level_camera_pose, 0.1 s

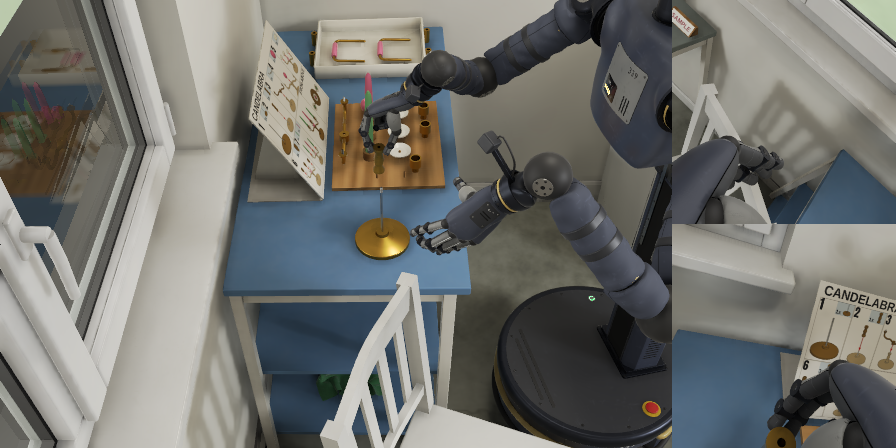R 30 1086 1286, -12 95 -27, -92 -1 40, 18, tips 15 29 124, 23 62 125, 7 63 125, -10 42 56, -22 42 51. L 122 939 942, -39 55 74, 64 -42 65, 96, tips 15 12 123, 21 -106 124, 4 -106 125, -13 -107 122, -28 -104 102. Base. Camera 1332, -4 72 70, 100 6 0
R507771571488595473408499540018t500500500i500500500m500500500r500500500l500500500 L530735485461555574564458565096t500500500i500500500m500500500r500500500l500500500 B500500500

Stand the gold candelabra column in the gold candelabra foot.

R507767563490595472406499533003t501513496i499494498m499493498 L531735486
